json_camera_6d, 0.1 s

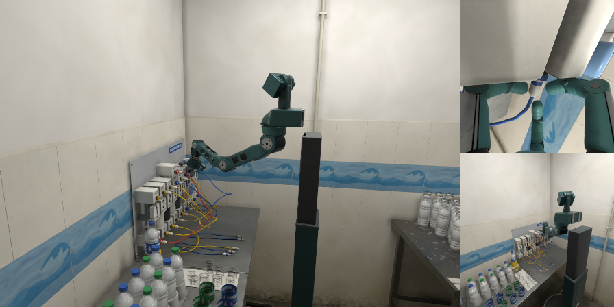R -245 124 2011, -6 54 84, 32 -79 53, 31, tips 0 -24 136, 20 12 136, -21 12 136. Base. Camera 849, 1 -98 -20
{"arm": {"position": [-0.245, 0.124, 2.011], "rotation": [-0.944, -0.306, 0.123, 0.323, -0.786, 0.527], "gripper": 0.031, "thumb": [0.000, -0.024, 0.136], "index": [0.020, 0.012, 0.136], "middle": [-0.021, 0.012, 0.136]}, "base": [0.000, 0.000, 0.000]}

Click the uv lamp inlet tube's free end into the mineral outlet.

{"arm": {"position": [-0.245, 0.126, 2.008], "rotation": [-0.946, -0.302, 0.117, 0.317, -0.786, 0.531], "gripper": 0.032, "thumb": [0.000, -0.023, 0.137], "index": [0.022, 0.013, 0.136], "middle": [-0.020, 0.012, 0.136]}, "base": [0.000, 0.000, 0.000]}
